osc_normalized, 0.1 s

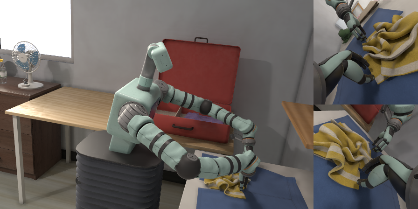R 582 -109 31, 0 0 -100, 24 97 0, 26, tips 13 20 104, 18 58 105, 3 59 105. L 610 69 31, 0 0 -100, -23 97 0, 27, tips 12 -19 104, 17 -58 106, 3 -59 105. Base. Camera 391 -1293 748, -18 93 -31, 97 21 8

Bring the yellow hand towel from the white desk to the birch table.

[0.001, -0.002, -0.052, 0.000, 0.000, 0.000, 0.33, 0.000, 0.000, 0.000, 0.000, 0.000, 0.000, 0.000, 0.000, 0.000, -0.001, 0.000, -0.048, 0.000, 0.004, -0.015, 0.33, 0.000, 0.000, 0.000, 0.000, 0.000, 0.000, 0.000, 0.000, 0.000, 0.000, 0.000, 0.000]
